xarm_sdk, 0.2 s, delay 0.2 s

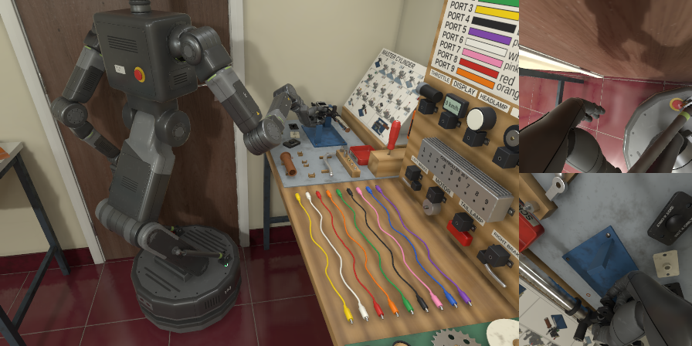R 498 -418 922, 89 -45 -7, -4 8 -100, 21, tips 15 22 125, 15 73 126, 6 43 73, -10 40 67, -21 38 58. L -71 257 531, -11 -55 -83, 5 -84 54, 96, tips 15 12 123, 21 -106 124, 4 -106 125, -13 -107 122, -28 -104 102. Base. Camera -747 -974 1484, 69 49 -54, 58 -82 0
right.set_servo_cartesian([497.9, -417.9, 921.6, -94.0, 3.1, -117.0])
right.set_gripper_position(188)
right.move_thumb(14.8, 21.6, 124.7)
right.move_index(15.1, 72.8, 125.7)
right.move_middle(6.1, 42.9, 72.8)
right.move_ring(-9.6, 39.8, 66.8)
right.move_little(-21.2, 38.0, 58.0)
left.set_servo_cartesian([-70.6, 257.5, 531.3, 146.8, 6.8, -0.9])
left.set_gripper_position(850)
left.move_thumb(15.1, 12.0, 123.1)
left.move_index(21.1, -105.7, 124.2)
left.move_middle(4.0, -106.2, 125.3)
left.move_ring(-12.5, -106.9, 121.6)
left.move_little(-28.1, -104.4, 102.2)
base.move(0.0, 0.0, 0.0)

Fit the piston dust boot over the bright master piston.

right.set_servo_cartesian([489.6, -420.4, 921.6, -93.9, 3.2, -117.3])
right.set_gripper_position(192)
right.move_thumb(14.9, 21.4, 124.7)
right.move_index(15.1, 72.3, 125.7)
right.move_middle(6.0, 43.6, 73.6)
right.move_ring(-9.7, 41.4, 69.0)
right.move_little(-21.2, 38.9, 59.0)
left.set_servo_cartesian([-70.4, 257.5, 531.3, 146.8, 6.8, -0.9])
base.move(0.1, 0.0, 0.0)
